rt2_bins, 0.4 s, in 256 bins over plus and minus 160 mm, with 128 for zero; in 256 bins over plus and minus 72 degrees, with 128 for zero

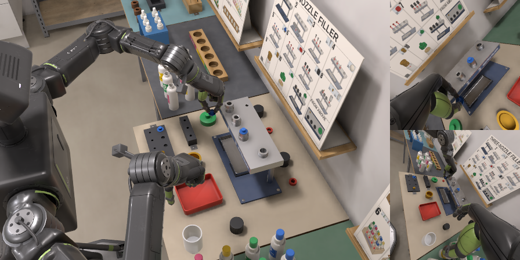R 372 -159 316, -1 -1 -100, 76 65 -1, 72, tips 15 3 125, 24 90 126, 6 90 126, -10 40 66, -22 39 59. L 550 175 207, 0 0 -100, -97 25 1, 2, tips 15 -34 124, 16 -57 126, 6 -45 63, -10 -43 56, -22 -42 51. Base. Camera 287 -735 1151, 15 66 -74, 96 -27 -5

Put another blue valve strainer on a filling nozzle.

0 128 128 128 128 128 128 62 128 128 128 128 128 128 128 128 128 128 128 128 128 128 128 173 93 148 128 128 128 253 128 128 128 128 128 128 128 128 128 128 128 128 128 128 128 128 128 128
